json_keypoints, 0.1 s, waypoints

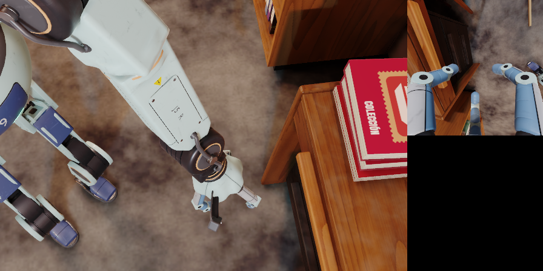R 482 177 134, 26 15 -95, -96 -8 -27, 71, tips 0 -43 147, 38 22 146, -38 22 146. Camera 583 -58 1001, -23 32 -92, 79 61 1
{"arm": {"points": [451.0, 158.9, 248.5, 525.5, 180.7, 146.3, 437.9, 173.5, 121.7], "thumb": [0.0, -43.5, 146.5], "index": [37.9, 21.9, 146.4], "middle": [-37.8, 21.8, 146.4]}}

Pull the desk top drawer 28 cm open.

{"arm": {"points": [469.5, 141.9, 231.4, 547.2, 174.4, 134.5, 459.5, 176.4, 108.1], "thumb": [0.0, -43.2, 146.3], "index": [37.3, 21.7, 146.5], "middle": [-37.3, 21.7, 146.5]}}
